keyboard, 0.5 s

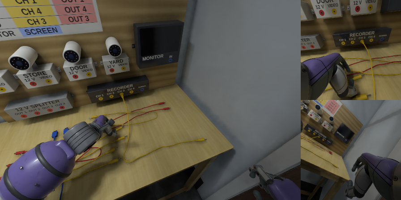R 300 433 109, -5 82 57, -7 -57 82, 18, tips 17 24 106, 17 70 108, 6 43 75, -10 40 66. L -166 487 335, 38 89 25, 55 0 -83, 13, tips 17 -27 106, 17 -67 108, 6 -44 74, -10 -40 66. Base. Head 0 43. Camera 514, 0 68 74, 100 0 0

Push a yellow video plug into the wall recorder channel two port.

L> d12 f28 w9 q1 x1
